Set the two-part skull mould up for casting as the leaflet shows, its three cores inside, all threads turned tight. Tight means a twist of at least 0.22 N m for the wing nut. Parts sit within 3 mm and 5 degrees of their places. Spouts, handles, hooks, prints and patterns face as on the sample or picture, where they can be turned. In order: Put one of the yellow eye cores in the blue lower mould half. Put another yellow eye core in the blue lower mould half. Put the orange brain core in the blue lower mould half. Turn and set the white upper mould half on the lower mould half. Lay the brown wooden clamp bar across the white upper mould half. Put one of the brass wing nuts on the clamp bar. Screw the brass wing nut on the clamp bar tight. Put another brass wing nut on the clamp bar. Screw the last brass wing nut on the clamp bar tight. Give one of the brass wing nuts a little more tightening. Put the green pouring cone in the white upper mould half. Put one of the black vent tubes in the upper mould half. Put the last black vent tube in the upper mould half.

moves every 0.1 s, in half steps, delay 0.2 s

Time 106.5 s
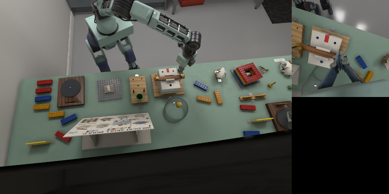C568 R566722383500600500575500566000e484624402

R528502443502470499500
R499502434502470499500
R464500447499470498500
R441500466497468499500
R437498504499468498500
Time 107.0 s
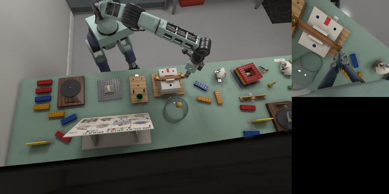C568 R573722373500600501553499585000e492635399

R447498536500470500500e445460495
R474498556500470500500e472472504
R506500562500470500500e499486510
R536500553501468502500e529510508
R556500533501468502500e548530505
